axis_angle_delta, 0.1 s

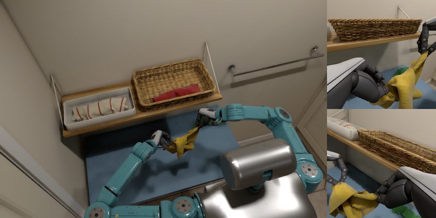R 433 42 397, -9 41 -91, 98 20 0, 0, tips 11 45 123, 22 46 124, 3 50 126. L 418 188 342, -7 -64 -77, -99 10 0, 0, tips 16 -42 122, 21 -57 124, 4 -58 124. Base. Camera -164 346 1386, 60 -14 -79, -27 -96 -3

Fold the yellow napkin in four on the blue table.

right position: 0.0 0.0 0.0; thumb: 0.9 3.4 -2.0; index: -0.4 -2.4 -1.4; middle: 0.3 -1.5 -0.9
left position: 0.0 0.0 0.0; gripper: 3.6; thumb: -0.1 2.2 0.2; index: 0.0 -1.6 0.1; middle: 0.0 -1.6 0.1
base: 0.0 0.0 0.0
